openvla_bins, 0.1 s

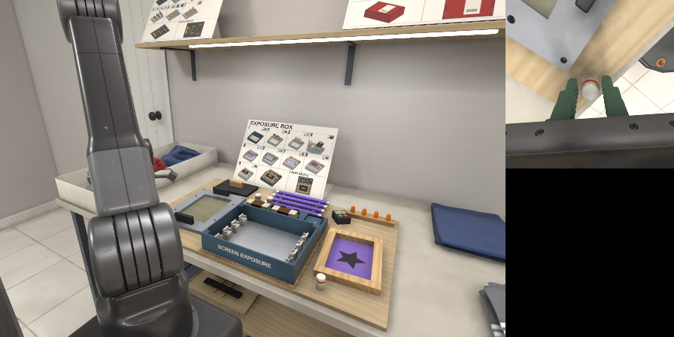R -330 162 859, 0 94 34, 26 33 -91, 29. Base. Camera 1286, 0 -94 -34

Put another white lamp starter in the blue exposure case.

128 128 128 128 128 128 26 128 128 128
